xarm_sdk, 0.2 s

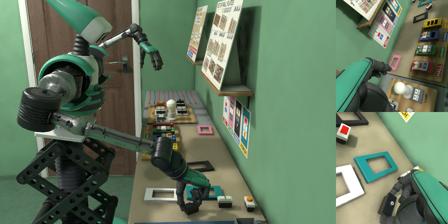R 465 -491 30, 1 0 -100, 88 48 1, 27, tips 15 17 124, 15 75 126, 7 43 74, -10 40 66, -21 39 59. L 320 369 302, 2 0 -100, -71 70 -1, 96, tips 15 12 123, 21 -106 124, 4 -106 125, -13 -107 122, -28 -104 102. Base. Camera 369 -1270 546, 3 96 -29, 100 -3 0
right.set_servo_cartesian([464.6, -491.2, 30.4, 179.3, 0.1, 118.7])
right.set_gripper_position(242)
right.move_thumb(15.1, 16.6, 124.4)
right.move_index(15.5, 74.6, 125.7)
right.move_middle(6.5, 43.3, 74.2)
right.move_ring(-9.9, 40.3, 65.8)
right.move_little(-21.1, 39.4, 59.4)
left.set_servo_cartesian([320.0, 368.8, 302.3, -179.4, 1.0, -134.7])
left.set_gripper_position(850)
left.move_thumb(15.0, 12.0, 123.1)
left.move_index(21.1, -105.7, 124.2)
left.move_middle(4.0, -106.2, 125.3)
left.move_ring(-12.5, -106.9, 121.5)
left.move_little(-28.1, -104.4, 102.2)
base.move(0.0, 0.0, 0.0)

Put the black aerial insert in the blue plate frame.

right.set_servo_cartesian([464.6, -491.3, 30.8, 179.2, 0.1, 118.7])
right.set_gripper_position(94)
right.move_thumb(15.6, 24.5, 123.6)
right.move_index(15.9, 65.5, 124.3)
right.move_middle(6.5, 43.3, 72.2)
right.move_ring(-9.9, 40.3, 63.9)
right.move_little(-21.1, 39.3, 57.4)
left.set_servo_cartesian([319.9, 368.9, 302.3, -179.4, 1.0, -134.7])
base.move(0.1, 0.0, 0.0)
